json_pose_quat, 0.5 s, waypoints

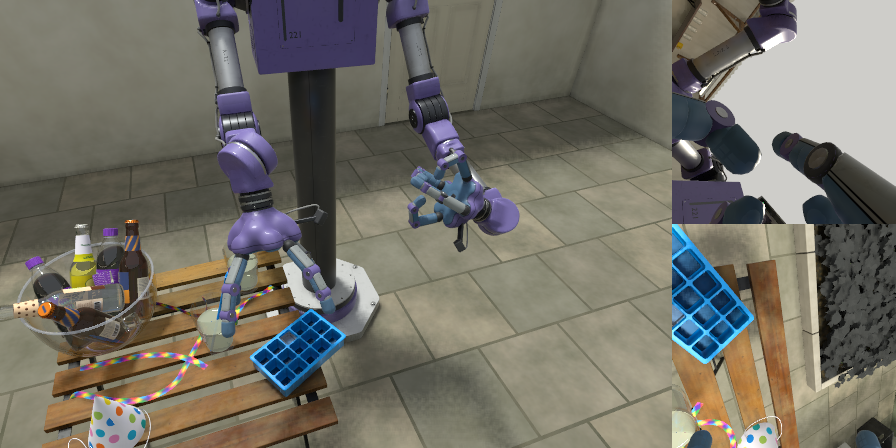R 789 -229 235, 52 5 -85, 60 -74 32, 195, tips 0 -118 174, 119 0 174, 0 119 174, -119 0 174. L 596 115 324, -1 -85 52, 100 3 7, 15, tips 0 0 179, 35 0 132, 0 -34 132, -34 0 132. Camera 1349 -255 867, -76 19 -63, 24 97 0
{"right": {"position": [0.789, -0.229, 0.235], "rotation": [0.073, 0.895, 0.354, 0.260], "gripper": 0.195, "thumb": [0.000, -0.118, 0.174], "index": [0.119, 0.000, 0.174], "middle": [0.000, 0.119, 0.174], "ring": [-0.119, 0.000, 0.174]}, "left": {"position": [0.596, 0.115, 0.324], "rotation": [0.639, 0.363, 0.329, -0.593], "gripper": 0.015, "thumb": [0.000, 0.000, 0.179], "index": [0.035, 0.000, 0.132], "middle": [0.000, -0.034, 0.132], "ring": [-0.034, 0.000, 0.132]}}

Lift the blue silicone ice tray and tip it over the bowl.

{"right": {"position": [0.746, -0.189, 0.118], "rotation": [0.022, 0.951, 0.291, 0.104]}, "left": {"position": [0.643, 0.053, 0.318], "rotation": [0.623, 0.209, 0.315, -0.685], "gripper": 0.016, "thumb": [0.000, 0.000, 0.178], "middle": [0.000, -0.035, 0.132]}}
